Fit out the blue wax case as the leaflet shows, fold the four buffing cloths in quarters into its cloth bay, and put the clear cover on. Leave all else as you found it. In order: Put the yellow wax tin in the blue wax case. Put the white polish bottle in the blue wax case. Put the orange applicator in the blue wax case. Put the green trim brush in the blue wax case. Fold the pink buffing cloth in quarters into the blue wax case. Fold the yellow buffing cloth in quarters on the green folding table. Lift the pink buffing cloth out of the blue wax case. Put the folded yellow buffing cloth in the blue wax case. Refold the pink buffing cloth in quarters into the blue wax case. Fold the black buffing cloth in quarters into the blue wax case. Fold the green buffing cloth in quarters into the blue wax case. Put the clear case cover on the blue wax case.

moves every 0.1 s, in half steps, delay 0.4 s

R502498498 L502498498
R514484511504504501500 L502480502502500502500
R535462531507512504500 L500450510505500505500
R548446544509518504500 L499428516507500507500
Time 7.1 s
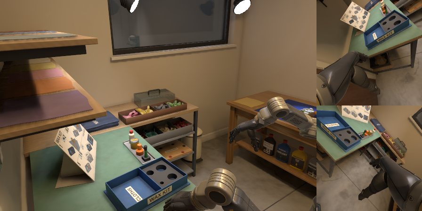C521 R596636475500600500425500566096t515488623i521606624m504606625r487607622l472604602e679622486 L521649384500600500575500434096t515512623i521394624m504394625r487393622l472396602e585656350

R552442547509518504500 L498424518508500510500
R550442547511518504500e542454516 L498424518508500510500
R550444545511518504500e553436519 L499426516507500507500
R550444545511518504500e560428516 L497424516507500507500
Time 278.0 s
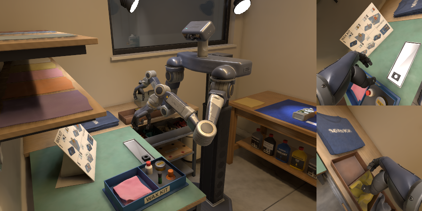C521 R456647684500600500416500554055t515512625i524582626m506582626r490540566l478539560e513656640 L475634523500600500600500502040t515481624i524426626m507425625r490460566l479461559e551618472

R534516564502514500500e487496504
R532514557502512500500e491496506
R524510542502508500500
R515506525500506500500
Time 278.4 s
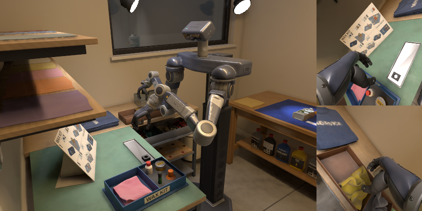C521 R463651697500600499421500562055t515512625i524582626m506582626r490540566l478539560e512656640 L475634523500600500600500502040t515481624i524426626m507425625r490460566l479461559e551618472

R508500510
hold
hold
hold
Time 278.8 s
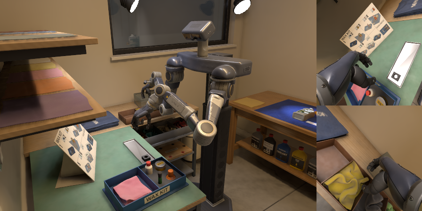C521 R469654708500600500427500568055t515512625i524582626m506582626r490540566l478539560e511655642 L475634523500600500600500502040t515481624i524426626m507425625r490460566l479461559e551618472

hold
hold
hold
hold
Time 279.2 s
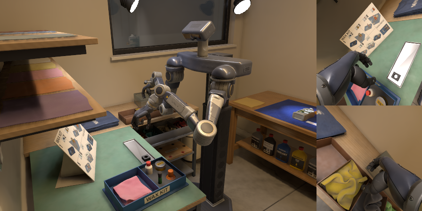C521 R469654709500600500427500568055t515512625i524582626m506582626r490540566l478539560e510655642 L475634523500600500600500502040t515481624i524426626m507425625r490460566l479461559e551618472

hold
R504502503500494500500t500501500i500499500m500499500
R503504505500486500500t500508499i500497499m500496499l500500499
R502508509502478500500t500504500i500497500m500496500e489496506
R502510511500472500500t500507499i500497500m500496499e486496507
R502512509500470500500t501514498i499492500m500492499r500500497l501500498
R504510511500470500500t500502500i500499500m500499500r500500501l501500500
R504510509500470500500t500496501i501500500r500500501e491492516
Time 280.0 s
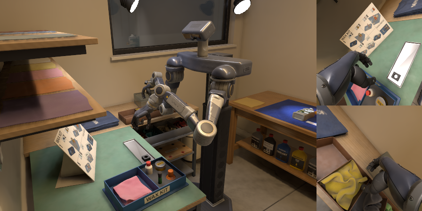C521 R469655709500600500422500563049t515516624i524580625m506579625r490540566l478539559e510655642 L475634523500600500600500502040t515481624i524426626m507425625r490460566l479461559e551618472

R504512509500470500500i501502500e485492515
R502512509500470502500l500500501e489490516
R502510509500470502500t500498500
R504510511500470500500
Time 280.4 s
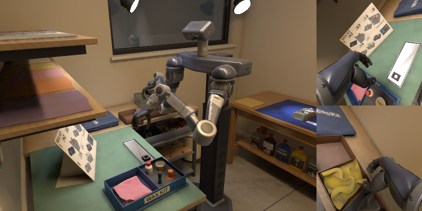C521 R469658712501600500410501544036t515524624i523575625m506574625r490540565l479539558e508653646 L475634523500600500600500502040t515481624i524426626m507425625r490460566l479461559e551618472

R504512509500472500500
R502508509500478500500
R503504505500484500500
hold
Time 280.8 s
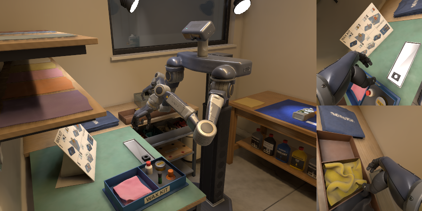C521 R469660714500600500403500522044t515517625i524576625m506576625r490540566l479539560e506651650 L475634523500600500600500502040t515481624i524426626m507425625r490460566l479461559e551618472

R502500500500498500500
hold
hold
hold
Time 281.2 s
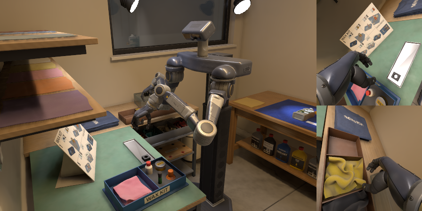C521 R469662715500600500400500507045t515517624i524576625m506576625r490540566l479539560e506649653 L475634523500600500600500502040t515481624i524426626m507425625r490460566l479461559e551618472

R504498499
hold
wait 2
R502504498t500504500i500497500m500497500
R502512498t500505500i499498500m500498500
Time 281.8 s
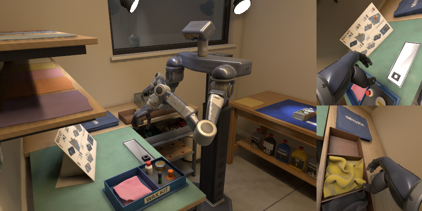C521 R469662715500600500400500507045t515517624i524576625m506576625r490540566l479539560e506649653 L475634523500600500600500502040t515481624i524426626m507425625r490460566l479461559e551618472

R502520498t501513498i499494499m500494499r500500498l500500498
R503524496t500503500i500498500m500498500r500500499l500500499
R505526495t500510498i500494499m500494499r500500498l500500498e495508483
R505526497t499495501i500501501m500501501r500500501l500500501e491506482
R503526496
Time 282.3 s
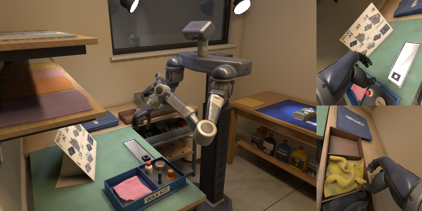C521 R469664715500600500400500507039t515521624i524574625m506574625r490540566l479539560e507650652 L475634523500600500600500502040t515481624i524426626m507425625r490460566l479461559e551618472

R503526496
R504526499
R504528499
R502526498
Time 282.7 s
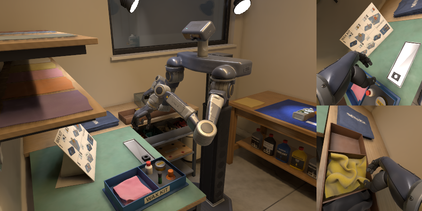C521 R470671714500600500400500507033t515524624i523572625m506572625r490540565l478539559e506651649 L475634523500600500600500502040t515481624i524426626m507425625r490460566l479461559e551618472

R503526496
R502526498
R502526498
R502518500
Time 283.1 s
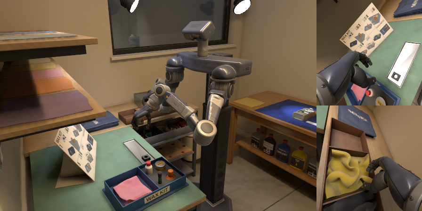C521 R470677714500600500400500507036t515521625i523572626m506572626r490540566l478539559e507653647 L475634523500600500600500502040t515481624i524426626m507425625r490460566l479461559e551618472

R502510500
R502504500
hold
hold
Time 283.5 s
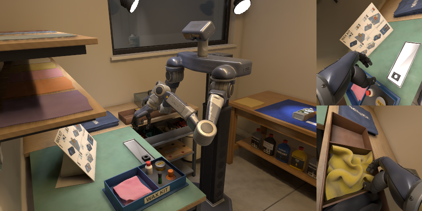C521 R470683714500600500400500507036t515521625i523572626m506572626r490540566l478539559e508653645 L475634523500600500600500502040t515481624i524426626m507425625r490460566l479461559e551618472

R504498499
hold
hold
hold
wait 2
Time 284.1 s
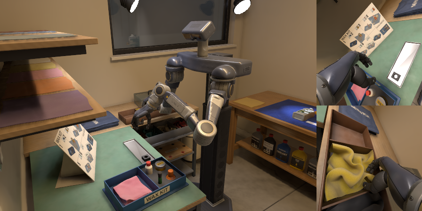C521 R470683714500600500400500507036t515521625i523572626m506572626r490540566l478539559e508654645 L475634523500600500600500502040t515481624i524426626m507425625r490460566l479461559e551618472

Rt500504500i500495500m500496500
Rt500506500i500494500m500494500
Ri500494500
Rt500505500i500494500m500494500
Rt500505500i500494500m500494500
Rt500505500i500493500m500494500
Rt500505500i500493500m500494500
Rt500505500i500493500m500494500
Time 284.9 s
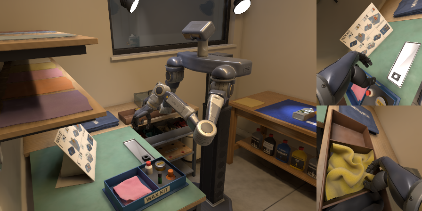C521 R470683714500600500400500507025t515527625i523566626m506567626r490540566l478539559e508654645 L475634523500600500600500502040t515481624i524426626m507425625r490460566l479461559e551618472

Rt500505500i500493500m500494500
Rt500505500i500493500m500494500
Rt500505500i500493499m500494500
Rt500506499i500493498m500494499
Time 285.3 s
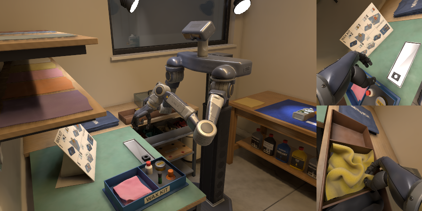C521 R470683714500600500400500507011t515533625i523558626m506559626r490540566l478539559e508654645 L475634523500600500600500502040t515481624i524426626m507425625r490460566l479461559e551618472

Rt500507499m500493499
Rt500507498m500496498
Rt501516495i497492497m499492496r500500498l501500498
Rt502525490i495488495m498488493r500500497
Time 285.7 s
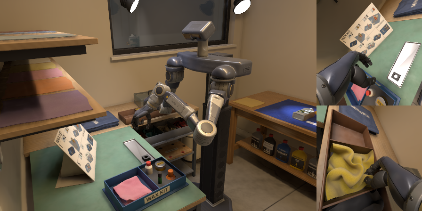C521 R470683714500600500400500507002t515536625i524552626m507553627r490540566l478539559e508654645 L475634523500600500600500502040t515481624i524426626m507425625r490460566l479461559e551618472

Rt503528489i495486494m498486492l501501497
Rr500500497
Rr500500497l501500498
Rl500500498
Rt503526489i494488495r500500497l500500498
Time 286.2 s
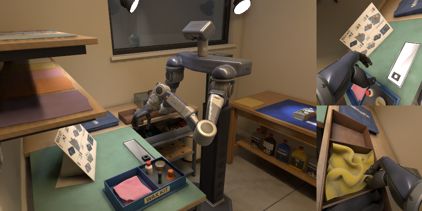C521 R470683714500600500400500507000t514537625i524550626m506552626r490540563l479539557e508654645 L475634523500600500600500502040t515481624i524426626m507425625r490460566l479461559e551618472

Rl500500498
Rr500501497l500501498
Rl500501498
Rr500501498l500501498
hold
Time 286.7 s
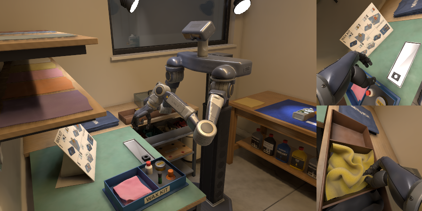C521 R470683714500600500400500507000t514538625i526549625m504551626r490540560l479540554e508654645 L475634523500600500600500502040t515481624i524426626m507425625r490460566l479461559e551618472

Rr499501499l500501499
hold
Rr500501499
Rr500501499
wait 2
R500484498
R501466496
R502448492
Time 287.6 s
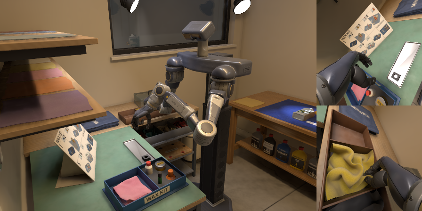C521 R470683714500600500400500507000t514538625i526549625m504551626r490542556l478542551e508654645 L475634523500600500600500502040t515481624i524426626m507425625r490460566l479461559e551618472

R500438490
R498436487500502500500
R499436485500506500500
R497436483500512502500
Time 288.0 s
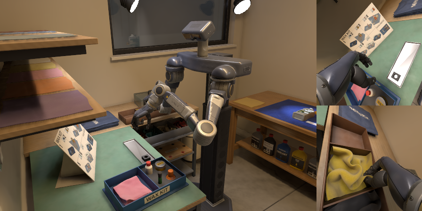C521 R470677713500600500400500507000t514538625i526549625m504551626r490542556l478542551e508653646 L475634523500600500600500502040t515481624i524426626m507425625r490460566l479461559e551618472

R496434481500518502500
R496436479500520500500
R496438477500520500500
R496438477498522500500
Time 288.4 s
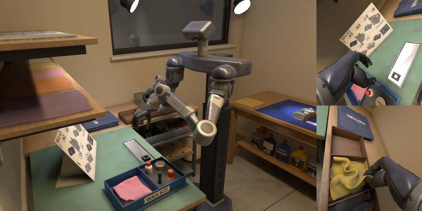C521 R469663710500600500401500512000t514538625i526549625m504551626r490542556l478542551e505652647 L475634523500600500600500502040t515481624i524426626m507425625r490460566l479461559e551618472

R496436479498522500500
R494436478500520500500
R494436476500520502500
R494438476503522505500e500492518
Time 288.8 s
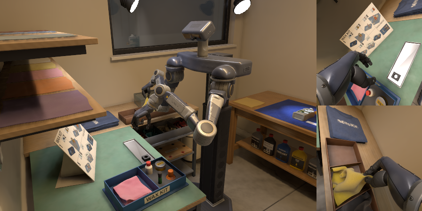C521 R467650705500600500404500528000t514538625i526549625m504551626r490543556l478542551e502651648 L475634523500600500600500502040t515481624i524426626m507425625r490460566l479461559e551618472

R494440476506520509500e520498520
R496442477508520512500e522498521
R494442476507520514500e520496524
R492442476507520514500e522492531
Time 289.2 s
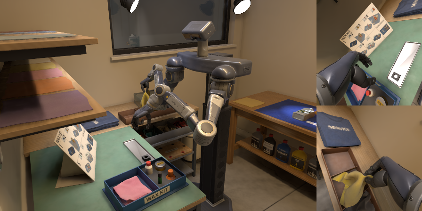C521 R465636700499600502410498543000t514538625i526549625m504551626r490543556l478542551e499648651 L475634523500600500600500502040t515481624i524426626m507425625r490460566l479461559e551618472

R492442476507520514500e529484540
R494442476507520514500e535478550
R494444478508520512500e536470556
R495458483506516509500e528472544
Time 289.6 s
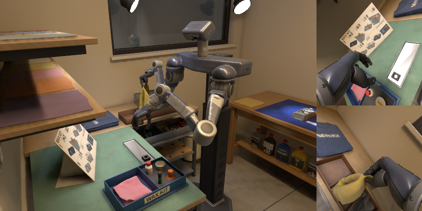C521 R463622695489599510419485557000t514538625i526548625m504551626r490543556l478542551e504647657 L475634523500600500600500502040t515481624i524426626m507425625r490460566l479461559e551618472

R498472489504510509500e515480525
R499486494e506492511
R501494496500502502500
hold
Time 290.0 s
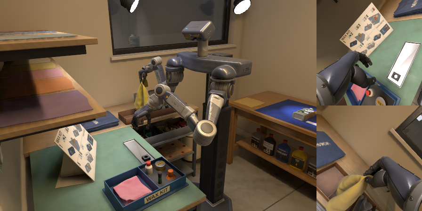C521 R461612691483597517429476566000t513538625i526548625m504552626r490542556l478542551e511641667 L475634523500600500600500502040t515481624i524426626m507425625r490460566l479461559e551618472

hold
R504500501
hold
hold
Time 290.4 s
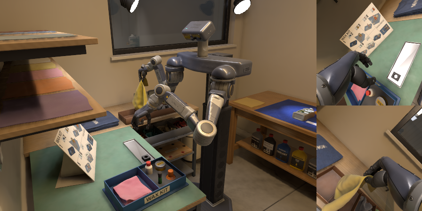C521 R461611691482597518430475567000t513538625i526548625m504552626r490542556l478542551e512640669 L475634523500600500600500502040t515481624i524426626m507425625r490460566l479461559e551618472

hold
hold
hold
hold
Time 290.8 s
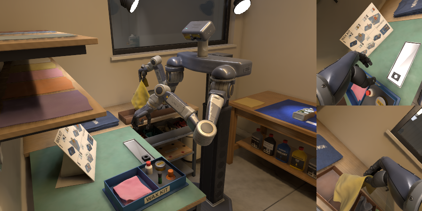C521 R461611691482597517430475567000t513538625i526548625m504552626r490543556l478542551e512640669 L475634523500600500600500502040t515481624i524426626m507425625r490460566l479461559e551618472

hold
hold
hold
hold
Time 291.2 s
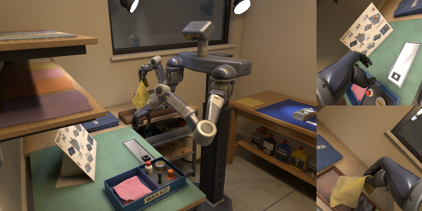C521 R461611691482597517430475567000t513538625i526548625m504552626r490543556l478542551e512640669 L475634523500600500600500502040t515481624i524426626m507425625r490460566l479461559e551618472

hold
hold
hold
hold
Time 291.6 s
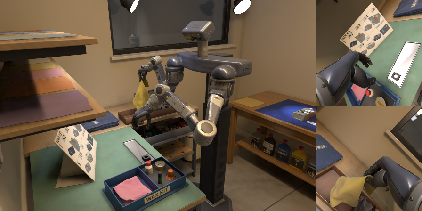C521 R461611691482597517430475567000t513538625i526548625m504552626r490543556l478542551e512640669 L475634523500600500600500502040t515481624i524426626m507425625r490460566l479461559e551618472

hold
hold
hold
hold
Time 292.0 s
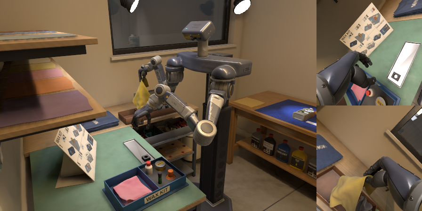C521 R461611691482597517430475567000t513538625i526548625m504552626r490542556l478542551e512640669 L475634523500600500600500502040t515481624i524426626m507425625r490460566l479461559e551618472

hold
hold
hold
hold
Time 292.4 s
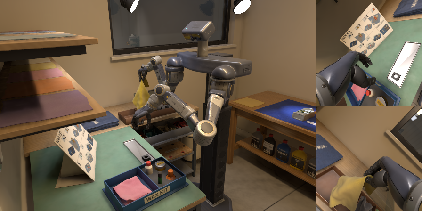C521 R461611691482597517430475567000t513538625i526548625m504552626r490543556l478542551e512640669 L475634523500600500600500502040t515481624i524426626m507425625r490460566l479461559e551618472

hold
hold
hold
hold
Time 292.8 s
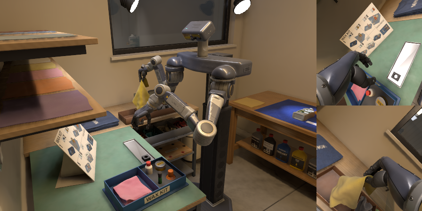C521 R461611691482597517430475567000t513538625i526548625m504552626r490543556l478542551e512640669 L475634523500600500600500502040t515481624i524426626m507425625r490460566l479461559e551618472

hold
hold
hold
hold
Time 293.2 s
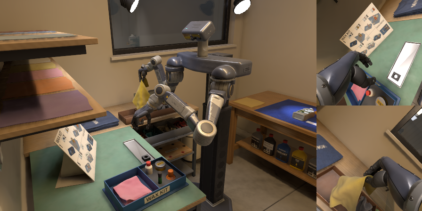C521 R461611691482597517430475567000t513538625i526548625m504552626r490543556l478542551e512640669 L475634523500600500600500502040t515481624i524426626m507425625r490460566l479461559e551618472

hold
hold
hold
hold
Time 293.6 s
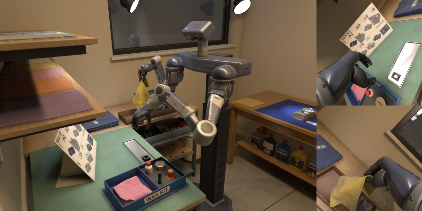C521 R461611691482597517430475567000t513538625i526548625m504552626r490543556l478542551e512640669 L475634523500600500600500502040t515481624i524426626m507425625r490460566l479461559e551618472

hold
hold
hold
hold
hold
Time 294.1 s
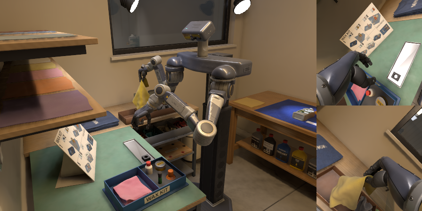C521 R461611691482597517430475567000t513538625i526548625m504552626r490543556l478542551e512640669 L475634523500600500600500502040t515481624i524426626m507425625r490460566l479461559e551618472

hold
hold
hold
hold
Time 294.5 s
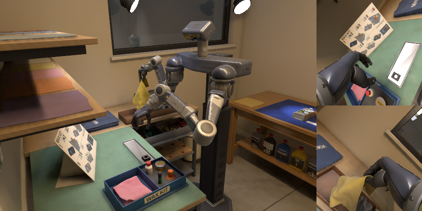C521 R461611691482597517430475567000t513538625i526548625m504552626r490543556l478542551e512640669 L475634523500600500600500502040t515481624i524426626m507425625r490460566l479461559e551618472

hold
hold
hold
R495494485502496502500
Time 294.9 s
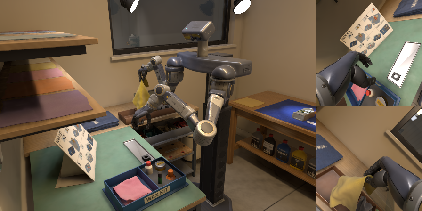C521 R461611691482597517430475567000t513538625i526548625m504552626r490543556l478542551e512640669 L475634523500600500600500502040t515481624i524426626m507425625r490460566l479461559e551618472

R486488469505494505500
R475482452506490509500
R467480440508488512500e466502485
R466478434510486512500
R466480434510486512500
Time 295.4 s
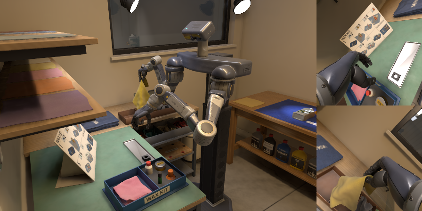C521 R459610689480596518429473565000t513538625i526548625m504552626r490543556l478542551e511640668 L475634523500600500600500502040t515481624i524426626m507425625r490460566l479461559e551618472

R466480434508486512500
R466480432508486512500
R469482431508486512500
R471486429506486509500
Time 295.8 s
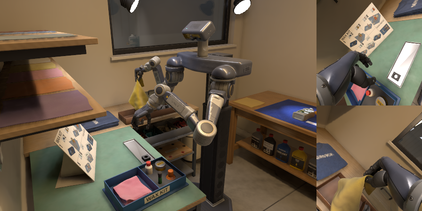C521 R452606676471593522426463557000t513538625i526548625m504552626r490543556l478542551e504640666 L475634523500600500600500502040t515481624i524426626m507425625r490460566l479461559e551618472

R474486428504484503500e469466520
R474486426498484498500e483420574
R477490428497484493500e489394587
R483496431496484491500e481398564
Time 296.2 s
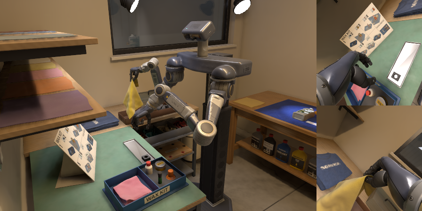C521 R443602661461589524424454547000t513538625i526548625m504552626r490543556l478542551e496639663 L475634523500600500600500502040t515481624i524426626m507425625r490460566l479461559e551618472

R483496429496484491500e465412534
R482496425496484491500e453424511
R481496423498484491500e448432496
R481494423498484491500e449432490
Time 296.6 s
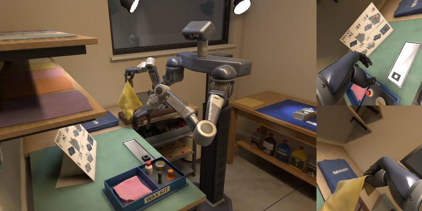C521 R437600645461590520418456537000t513538625i526548625m504551626r490543556l478542551e492620677 L475634523500600500600500502040t515481624i524426626m507425625r490460566l479461559e551618472

R483494423495484493500e454430485
R484494426495484493500e460432486
R484494427497484493500e463432480
R482494427497484493500e466430475
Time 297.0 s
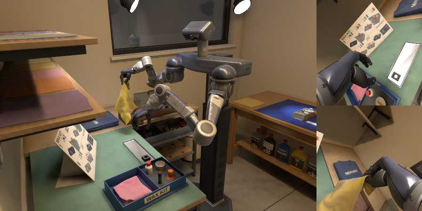C521 R433600628465593514412462528000t514538625i526548625m504551626r490543556l478542551e481604678 L475634523500600500600500502040t515481624i524426626m507425625r490460566l479461559e551618472

R482496425497484493500e468432475
R484496426498484491500e473432472
R488496424498484491500e472442466 Le498494498
R491496421498482491500e465466452
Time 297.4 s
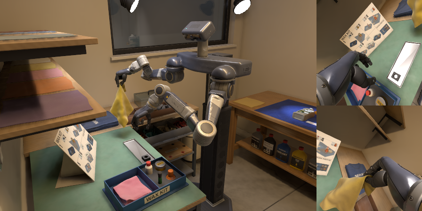C521 R428599612469595508407468518000t514538625i526548625m504551626r490543556l478542551e473589674 L475634523500600500600500502040t515481624i524426626m507425625r490460566l479461559e551618472

R493494421498482491500e461484448
R495496422498482491500e464490446
R497498424500482490500
R501498423500480490500
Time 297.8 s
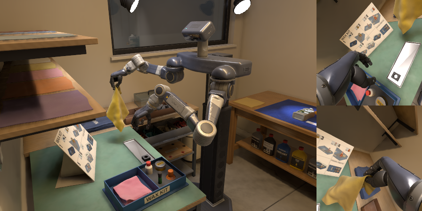C521 R424599593476597503403476506000t514538625i526548625m504551626r490543556l478542551e466577666 L475634523500600500600500502040t515481624i524426626m507425625r490460566l479461559e551617472

R503498423500480490500
R503498425500482490500
R502498439499486494500
R502498458499490496500
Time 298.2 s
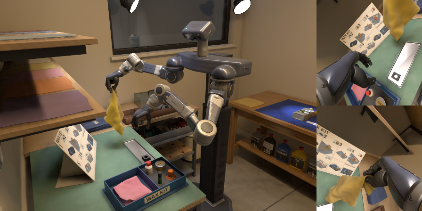C521 R423599578483598500402483494000t514538625i526548625m504551626r490543556l478542551e458575654 L475634523500600500600500502040t515481624i524426626m507425625r490460566l479461559e551617472

R504498480e495496483
R503498495500498500500e499494494
hold
hold
